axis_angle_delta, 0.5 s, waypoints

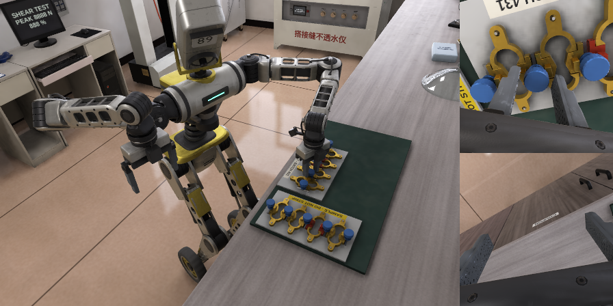R 292 -362 297, 0 0 -100, 0 100 0, 110. L 424 147 60, 0 0 -100, 19 98 0, 38. Base. Camera 934 -608 881, -61 48 -63, 66 74 -8

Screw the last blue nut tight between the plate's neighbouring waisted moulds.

right position: 0.1 0.0 0.0
left position: -1.4 -0.1 5.0
base: 0.0 0.0 0.0
